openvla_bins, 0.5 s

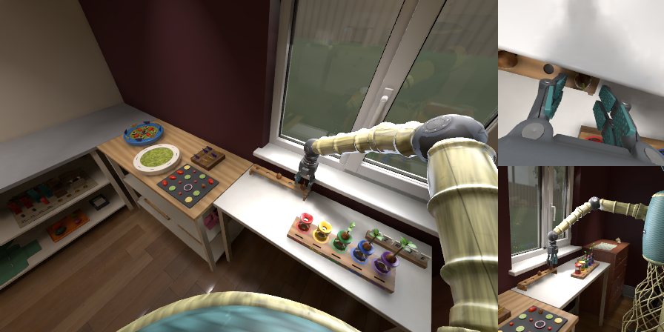R 297 89 1037, 0 75 66, 81 39 -44, 58. Base. Camera 1667, 0 -75 -67

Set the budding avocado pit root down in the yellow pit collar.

126 137 133 128 128 128 133 128 128 128
